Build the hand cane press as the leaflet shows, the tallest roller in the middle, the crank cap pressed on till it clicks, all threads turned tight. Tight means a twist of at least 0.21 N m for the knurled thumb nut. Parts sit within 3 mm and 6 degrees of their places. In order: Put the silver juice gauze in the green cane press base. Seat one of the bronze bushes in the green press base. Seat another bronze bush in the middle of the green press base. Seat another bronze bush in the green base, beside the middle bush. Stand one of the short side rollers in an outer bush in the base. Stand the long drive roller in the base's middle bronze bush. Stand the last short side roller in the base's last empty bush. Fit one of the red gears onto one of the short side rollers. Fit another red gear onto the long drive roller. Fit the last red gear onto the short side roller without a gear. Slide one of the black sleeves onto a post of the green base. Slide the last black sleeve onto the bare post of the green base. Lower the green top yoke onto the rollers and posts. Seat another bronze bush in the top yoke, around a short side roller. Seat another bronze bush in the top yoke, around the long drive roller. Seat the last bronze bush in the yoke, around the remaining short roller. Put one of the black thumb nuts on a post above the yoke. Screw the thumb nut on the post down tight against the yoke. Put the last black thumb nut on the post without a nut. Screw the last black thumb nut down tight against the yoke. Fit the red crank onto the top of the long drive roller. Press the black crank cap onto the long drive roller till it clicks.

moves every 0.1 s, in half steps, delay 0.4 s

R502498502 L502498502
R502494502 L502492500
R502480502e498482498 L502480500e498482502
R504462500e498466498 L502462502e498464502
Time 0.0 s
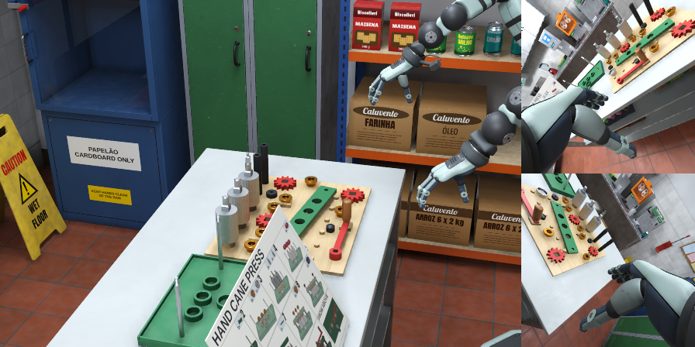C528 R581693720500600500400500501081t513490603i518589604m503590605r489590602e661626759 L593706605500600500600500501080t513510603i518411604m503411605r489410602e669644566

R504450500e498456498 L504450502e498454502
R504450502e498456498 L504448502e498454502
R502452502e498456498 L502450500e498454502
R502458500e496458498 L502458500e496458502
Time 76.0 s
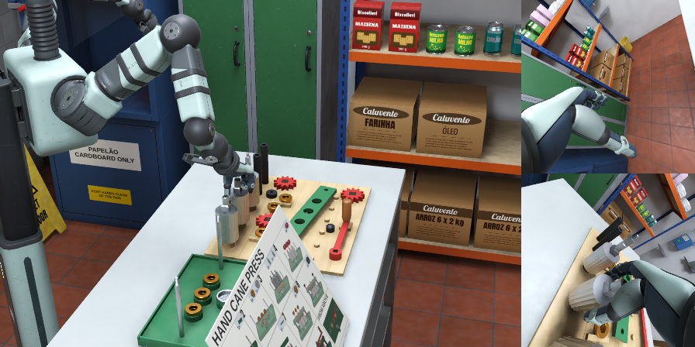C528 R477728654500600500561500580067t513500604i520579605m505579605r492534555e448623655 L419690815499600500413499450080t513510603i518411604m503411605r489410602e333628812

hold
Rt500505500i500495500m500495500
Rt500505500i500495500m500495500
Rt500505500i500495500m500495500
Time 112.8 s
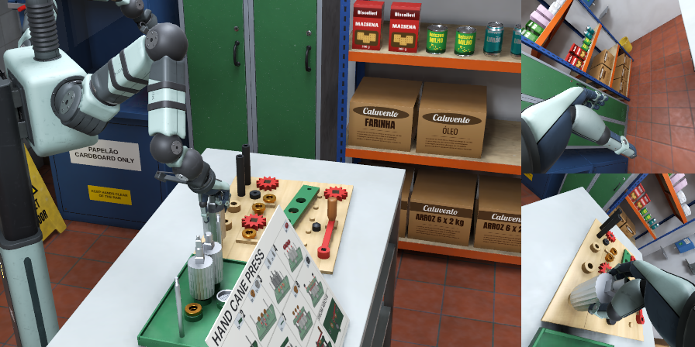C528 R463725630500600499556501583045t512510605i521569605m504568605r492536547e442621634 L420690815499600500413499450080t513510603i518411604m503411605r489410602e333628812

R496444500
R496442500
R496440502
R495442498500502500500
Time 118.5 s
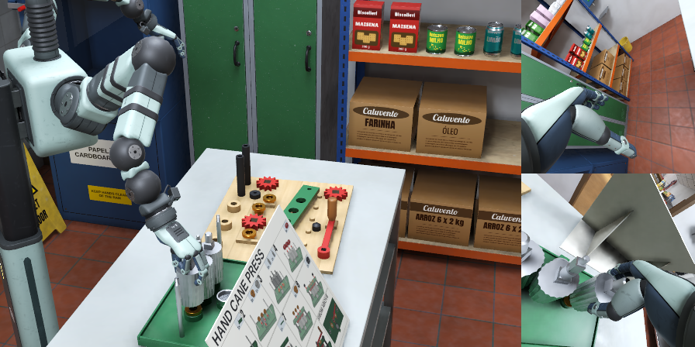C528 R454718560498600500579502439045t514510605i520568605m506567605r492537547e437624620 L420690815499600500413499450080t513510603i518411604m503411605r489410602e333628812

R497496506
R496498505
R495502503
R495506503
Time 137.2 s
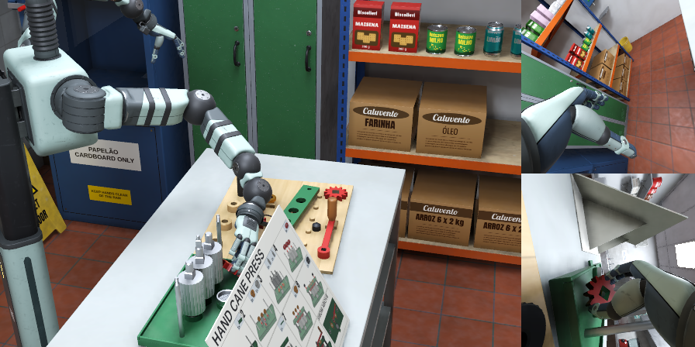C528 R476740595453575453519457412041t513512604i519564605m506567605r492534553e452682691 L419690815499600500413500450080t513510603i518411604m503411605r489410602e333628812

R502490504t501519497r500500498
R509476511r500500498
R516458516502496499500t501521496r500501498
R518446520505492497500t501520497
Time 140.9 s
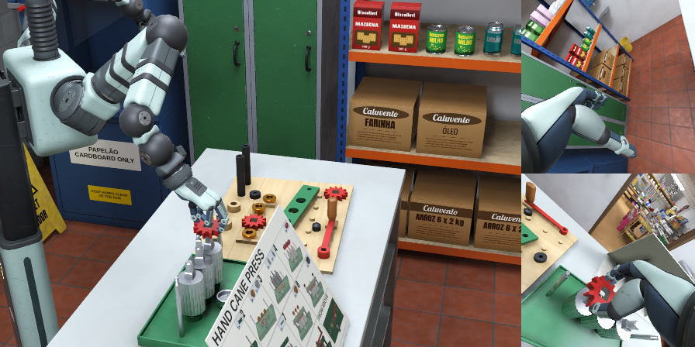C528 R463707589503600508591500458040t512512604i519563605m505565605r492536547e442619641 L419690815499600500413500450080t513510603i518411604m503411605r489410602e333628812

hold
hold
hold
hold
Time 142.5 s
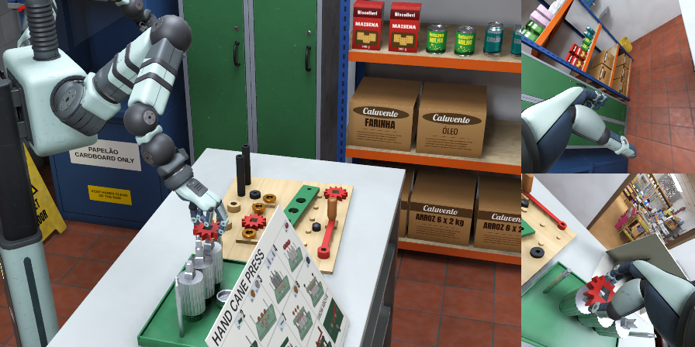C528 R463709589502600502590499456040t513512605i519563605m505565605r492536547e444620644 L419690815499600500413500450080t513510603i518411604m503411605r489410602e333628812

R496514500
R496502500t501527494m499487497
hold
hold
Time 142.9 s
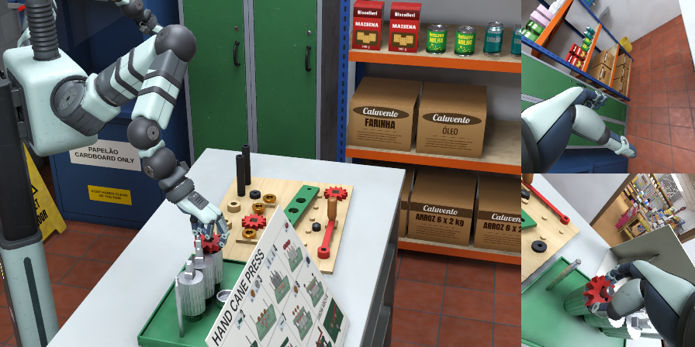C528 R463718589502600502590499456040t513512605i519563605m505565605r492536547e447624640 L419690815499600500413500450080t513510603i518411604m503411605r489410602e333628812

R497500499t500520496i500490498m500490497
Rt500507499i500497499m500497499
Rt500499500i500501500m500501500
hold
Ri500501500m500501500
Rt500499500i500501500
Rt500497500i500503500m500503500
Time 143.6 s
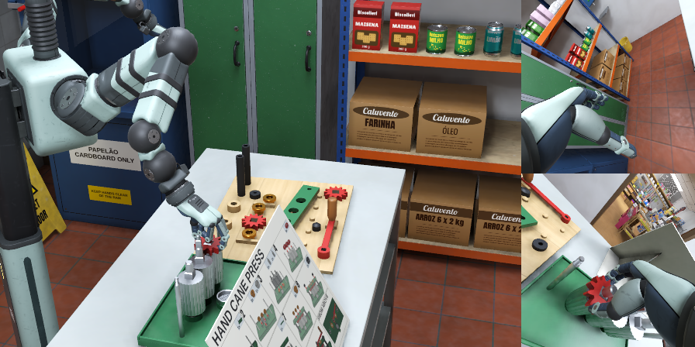C528 R463719589502600502590499456041t513511604i519564605m505566605r492536547e447625639 L419690815499600500413499450080t513510603i518411604m503411605r489410602e333628812

Rt500493500i500508500m500507500r500499502
Rt499491499i500513500m500511499r500499504
Rt499492500i500513500m500512500r500500505
Rt499497500m500505500r500499505
Rt500501500i500501500m500499500r500499504
R498492501i500497500r500499503
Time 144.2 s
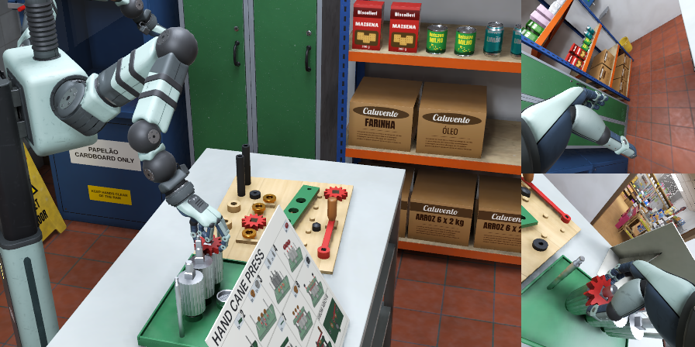C528 R463719589502600502590499456052t513506605i520569605m505571605r492535548e447625639 L419690815499600500413500450080t513510603i518411604m503411605r489410602e333628812

R498456501r500500502
R500420504499498498500t500498500i500501500m500502500
R516416525499492498500t500496500i500504500m500504500r500500501
R533436548500486500500
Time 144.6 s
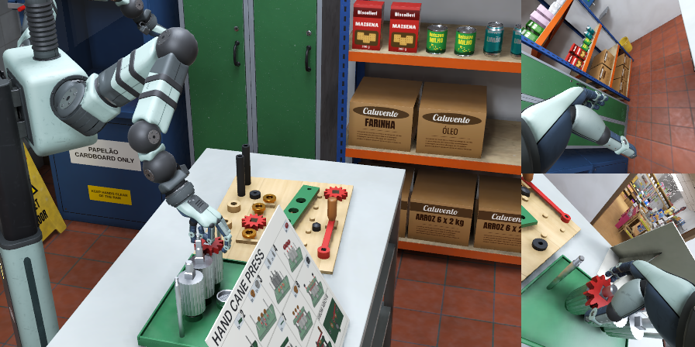C528 R463719589502600502590499456064t513501604i520579605m505578605r492534554e447625639 L419690815499600500413500450080t513510603i518411604m503411605r489410602e333628812

R550474566500482500500
R562508575500478500500e515516565
R567526580500476500500e522528561
R565530581500476500500
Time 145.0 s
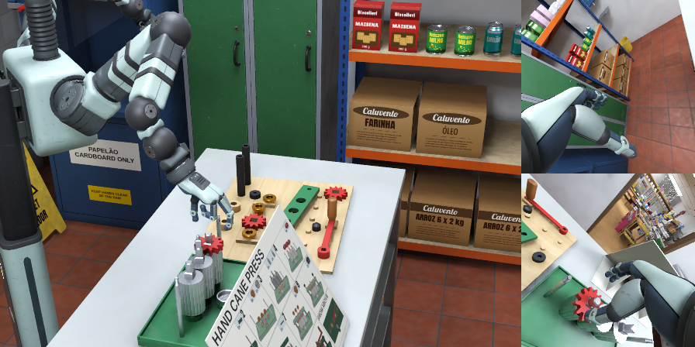C528 R465704592502600501591498460067t513500604i520580605m505579605r492534555e444619647 L419690815499600500413500450080t513510603i518411604m503411605r489410602e333628812

R562528580500476500500
R561528581500476500500
R562528583500476500500
R563528582499476498500
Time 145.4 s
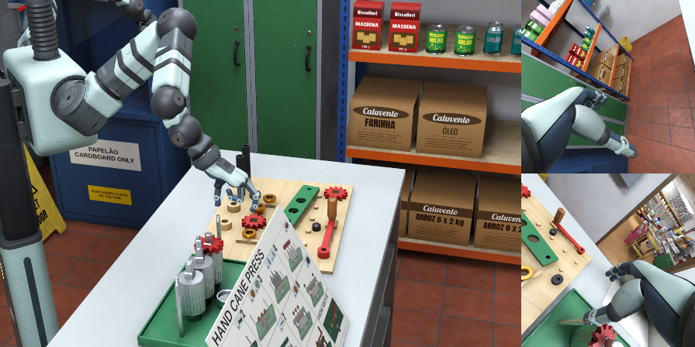C528 R479706609502600501597499475070t513498604i520581605m505581605r492534555e446620660 L420690815499600500413499450080t513510603i518411604m503411605r489410602e333628812

R564528579499478498500e510538547
R564530579500478500500
R563530582500476500500
R562528580500476500500
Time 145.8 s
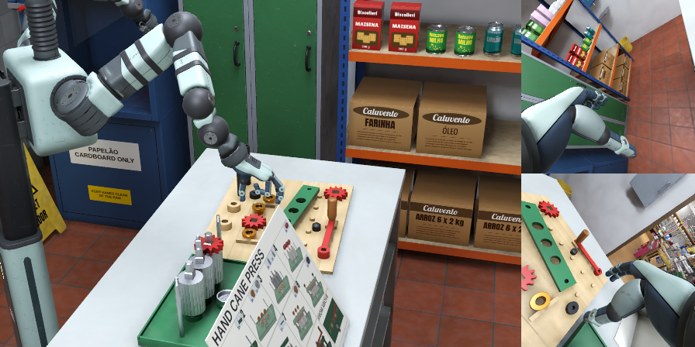C528 R493712626501600501600499493070t513498604i520581605m505581605r492534555e448626671 L419690815499600500413500450080t513510603i518411604m503411605r489410602e333628812

R562526580500476500500
R564528579499476498500
R564528579499476498500e513544516
R564528579500478500500
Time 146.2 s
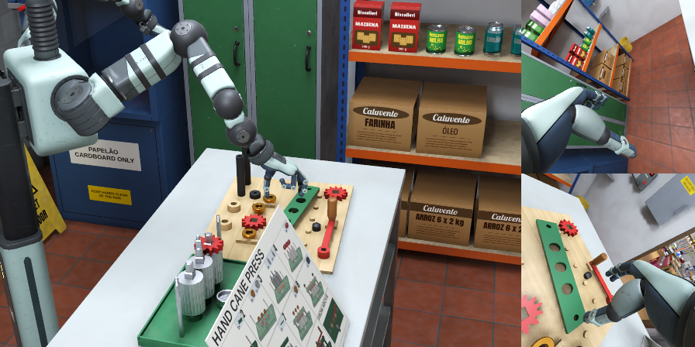C528 R507719644500600501599499510070t513498604i520581605m505581605r492534555e450633680 L419690815499600500413499450080t513510603i518411604m503411605r489410602e333628812

R563528582502478499500
R564528579501476497500
R564528579499476498500
R562530575499478498500
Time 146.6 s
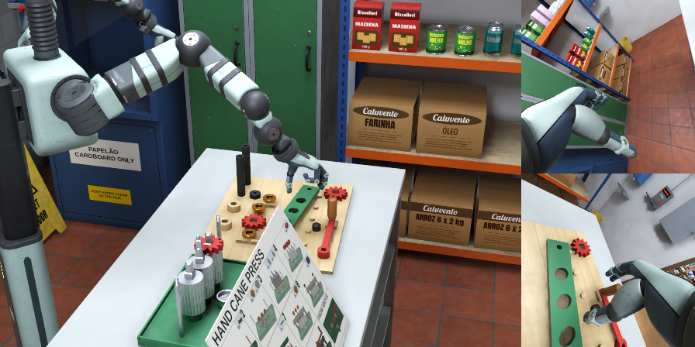C528 R521725661500600500596500527070t513498604i520581605m505581605r492534555e452641683 L419690815499600500413500450080t513510603i518411604m503411605r489410602e333628812

R553534567502480499500
R540536551502484499500
R521524525
hold
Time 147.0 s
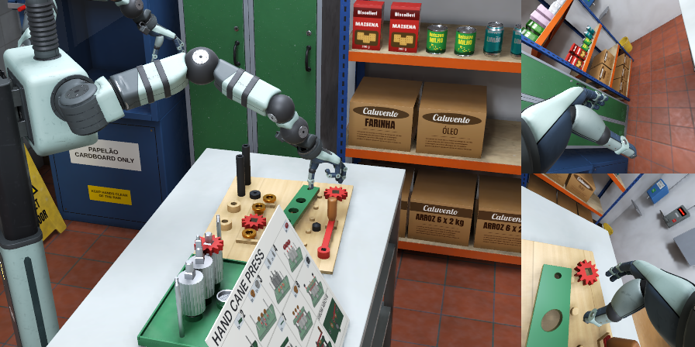C528 R535732679500600500590500543070t513498604i520581605m505581605r492534556e456651681 L419690815499600500413500450080t513510603i518411604m503411605r489410602e333628812

R497498499
R496496500
R496500500
R496516502499500498500
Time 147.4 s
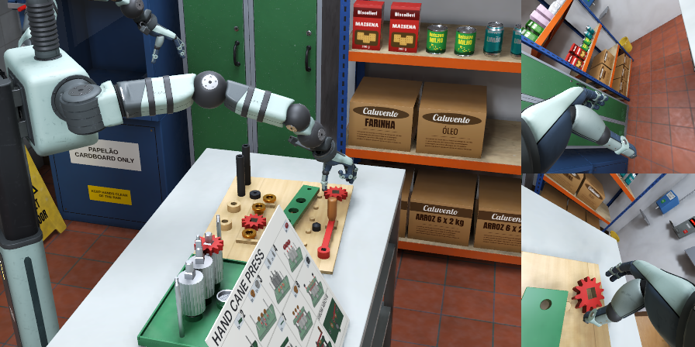C528 R543739687499600500586500551070t513498604i520581605m505581605r492534556e460663673 L420690815499600500413499450080t513510603i518411604m503411605r489410602e333628812

R496532502
R496534500
R496526497499500498500
R497512499
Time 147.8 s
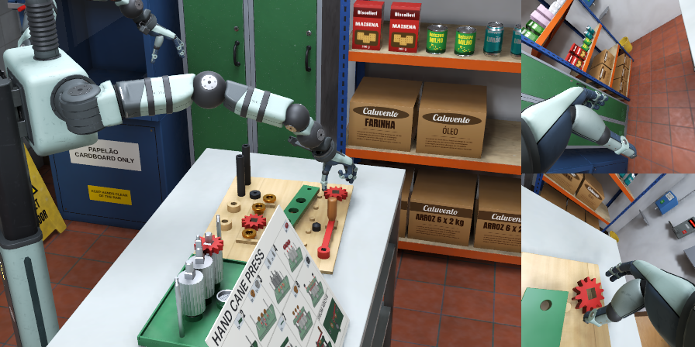C528 R543739688500600501586499551070t513498604i520581605m505581605r492534556e460663673 L419690815499600500413500450080t513510603i518411604m503411605r489410602e333628812

R496504500
hold
Rt500503500i500497500m500498500
Rt500506500i500494500m500495500
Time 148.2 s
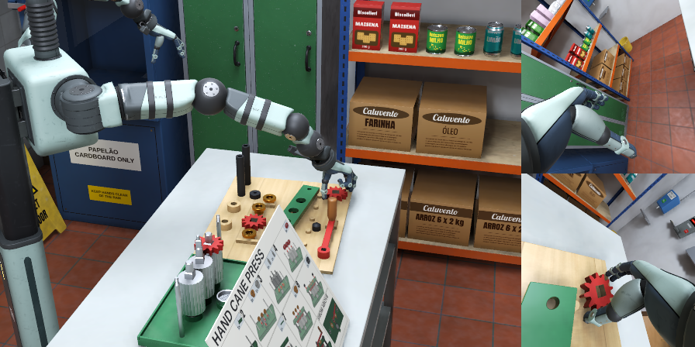C528 R542746688501600500586499551070t513498604i520581605m505581605r492534556e460668673 L419690815499600500413499450080t513510603i518411604m503411605r489410602e333628812

Rt500506500m500495500
Rt500506500i500494500m500495500
Rt500506500i500494500m500495500
Rt500506500i500494500m500495500
Rt500505500i500494500m500495500
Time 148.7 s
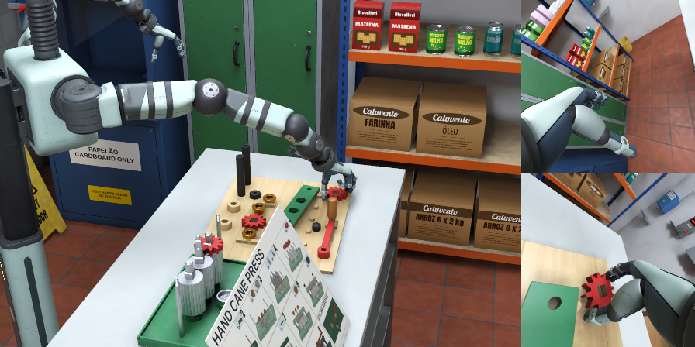C528 R542746688501600500586499551065t513501604i520578605m505579605r492534556e460668674 L419690815499600500413500450080t513510603i518411604m503411605r489410602e333628812

Rt500505500i500495500m500495500
Rt500500501i500495500m500495500
Ri500500501m500495500
Ri500501500m500495500
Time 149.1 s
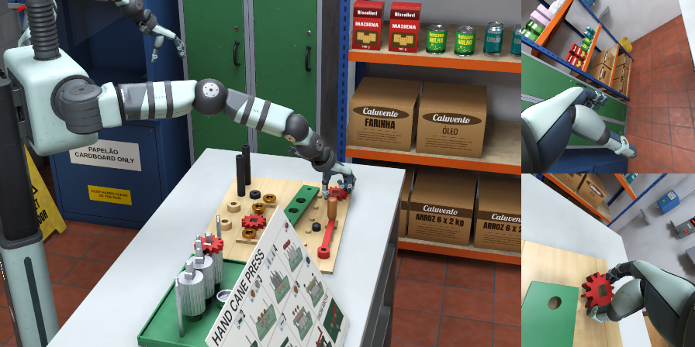C528 R542746688501600500586499551052t513507604i520571605m505573605r492534556e460668674 L419690815499600500413500450080t513510603i518411604m503411605r489410602e333628812

Rt500499500m500495500
Rt500497500m500495500
Rt501503500i500497500m500498500
Rt501513499i499493500m500496499r500500498
Rt501523497i499489499m500493497
Rm500492497r500500497
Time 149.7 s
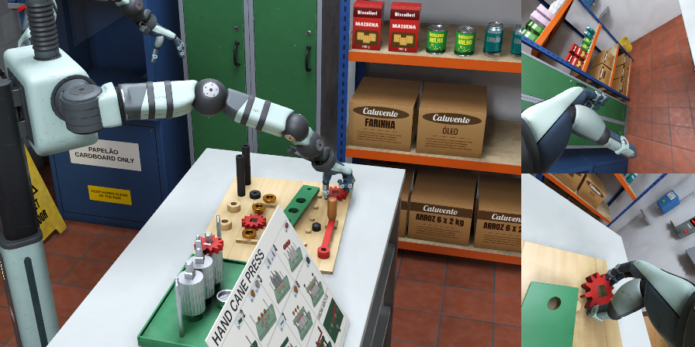C528 R543746688501600500586499551048t512506605i520569605m505565605r492534556e460668674 L419690815499600500413499450080t513510603i518411604m503411605r489410602e333628812

Rt501522496i499488498m500488497
Ri499487498m500487497r500500498
Rt501522496r500500498
Rm500487497r500500498
hold
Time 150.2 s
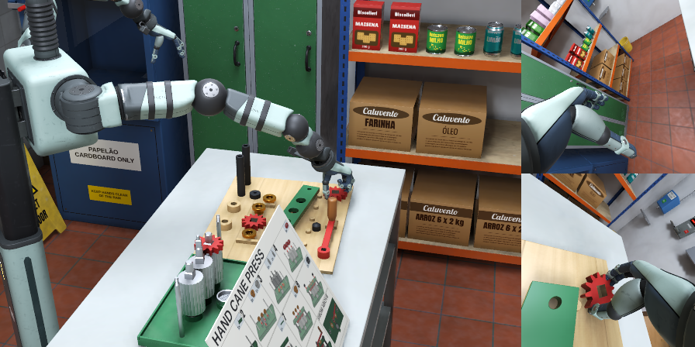C528 R542746688501600500586499552042t513510605i520566605m505564605r492534553e460668674 L419690815499600500413500450080t513510603i518411604m503411605r489410602e333628812

Rt500516498i500492499m500491498r500500498
Rr500500498
R496496497
Rr500501498
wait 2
R494466497
R491436491500502500500r500501499
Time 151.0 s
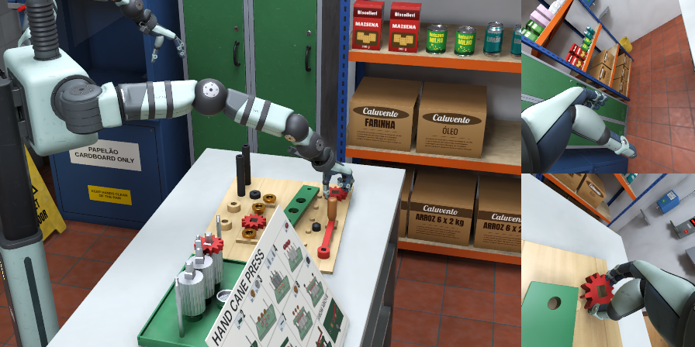C528 R542746688501600500586499551041t512510605i520564605m506563605r492534549e460668674 L419690815499600500413499450080t513510603i518411604m503411605r489410602e333628812

R476426470500510500500t501517497
R457436444500522500500t501520497i499490498m499489497e479430541
R446448423500528500500t501522496i499489498e473438542
R443458413498532501500t501523496m499488496e477446529
R441464409498534501500
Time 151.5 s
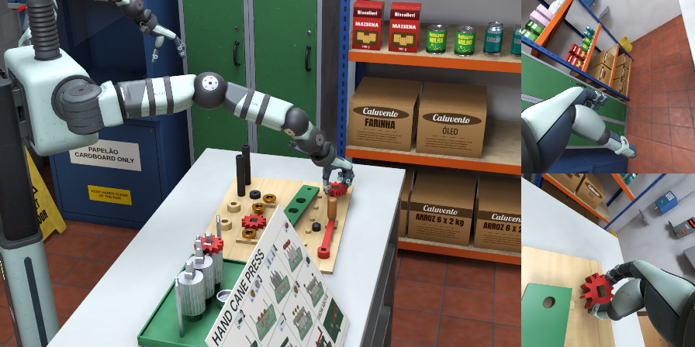C528 R542740687501600500586499551041t512510605i520564605m506563605r492535547e460662675 L420690815499600500413499450080t513510603i518411604m503411605r489410602e333628812

R442464407500534500500
R440464408500534500500
R440464408500534500500
R441462409498532501500
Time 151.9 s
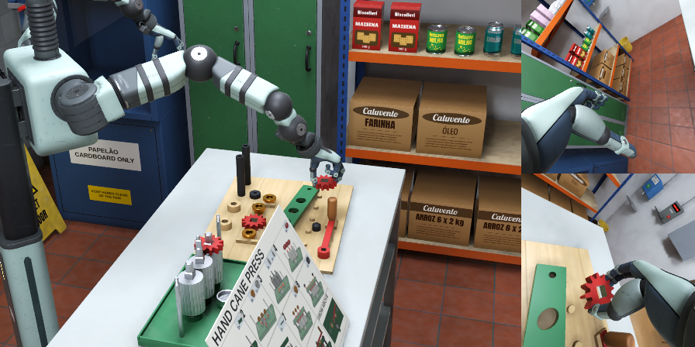C528 R532728672501600499594499534041t512510605i520564605m505562605r492536547e455648683 L419690815499600500413500450080t513510603i518411604m503411605r489410602e333628812

R443464408498532501500e490472490
R443464408500534500500e492476486
R441464409500534500500
R440462408501534502500
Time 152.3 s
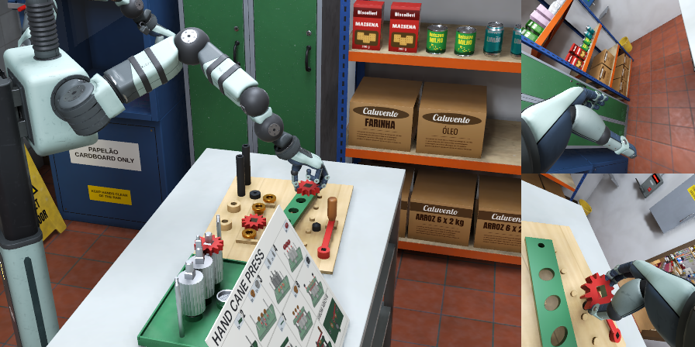C528 R520721653502600499600498509041t512510605i520564605m505562605r492536547e451638684 L419690815499600500413499450080t513510603i518411604m503411605r489410602e333628812

R440464408501534502500
R443464408500534500500
R443464408498534501500e496482472
R443462408498534501500e497484470
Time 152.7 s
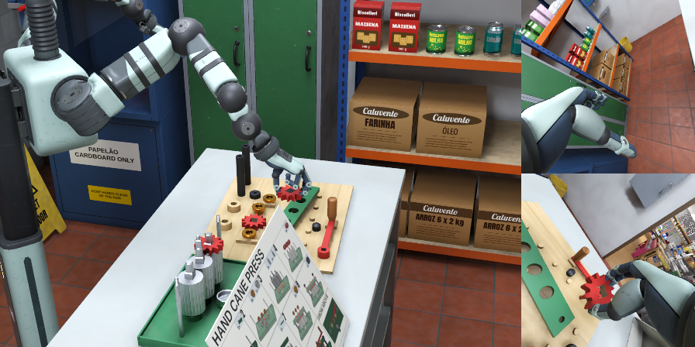C528 R508714633502600498599498484041t512510605i520564605m505562605r492536547e448631681 L419690815499600500413499450080t513510603i518411604m503411605r489410602e333628812

R441464409500534500500e495482466
R441462409499532498500
R440462408500532500500
R441464409500534500500
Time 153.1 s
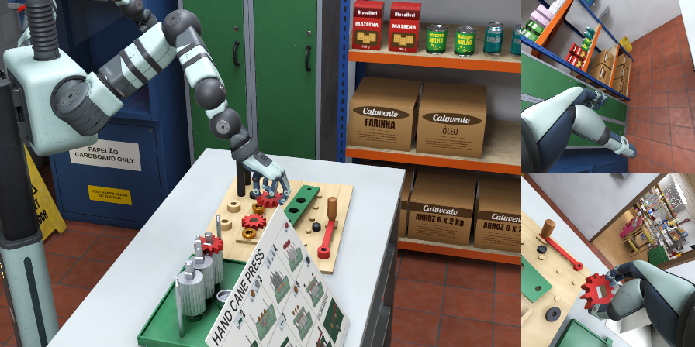C528 R496706614501600498592498460041t512510605i520564605m505562605r492536547e447625674 L419690815499600500413500450080t513510603i518411604m503411605r489410602e333628812

R446468418498532501500
R465478449498520501500
hold
hold
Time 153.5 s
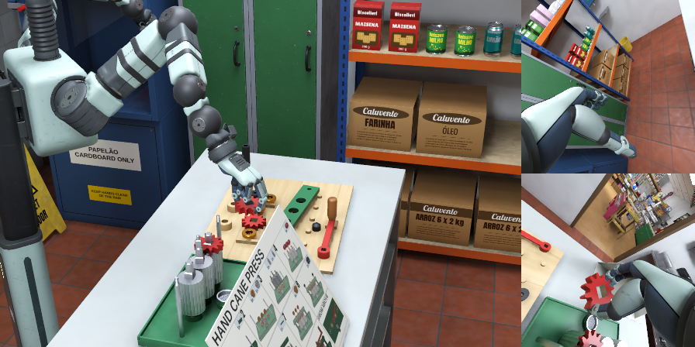C528 R483699594501600498579498439041t512510605i520564605m505562605r492536547e445621665 L419690815499600500413499450080t513510603i518411604m503411605r489410602e333628812

hold
hold
hold
B501502495
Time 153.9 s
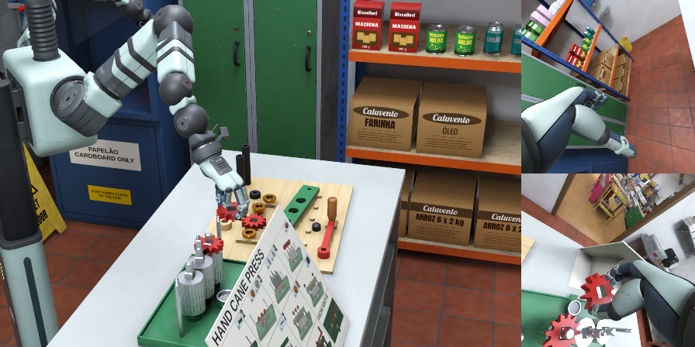C528 R476695582500600498569498428041t512510605i520564605m505562605r492536547e444618660 L419690815499600500413500450080t513510603i518411604m503411605r489410602e333628812

B503508481
B507515463
B509519452
B509519454
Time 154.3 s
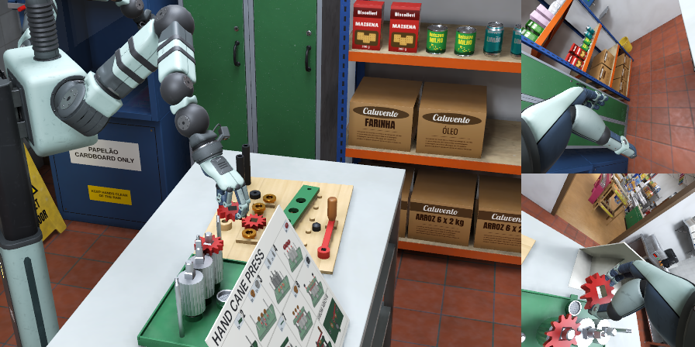C528 R476695583500600497569498428041t512510605i520564605m505562605r492536547e444619660 L419690815499600500413499450080t513510603i518411604m503411605r489410602e333628812

B506514467
B503506485
hold
hold
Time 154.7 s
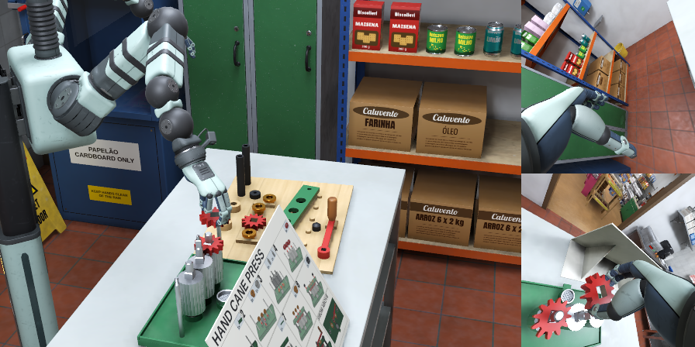C528 R465695577500600497562498422041t512510605i520564605m505562605r492536547e440619657 L430690813499600500409500459080t513510603i518411604m503411605r489410602e344628818

R498500494
hold
hold
hold
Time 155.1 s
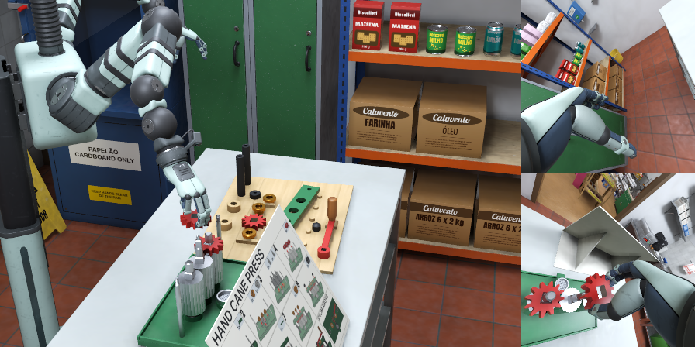C528 R457694575500600497557498418041t512510605i520564605m505562605r492536547e437619655 L437690813499600500407499464080t513510603i518411604m503411605r489410602e351628822

hold
hold
R496502498
R494520499
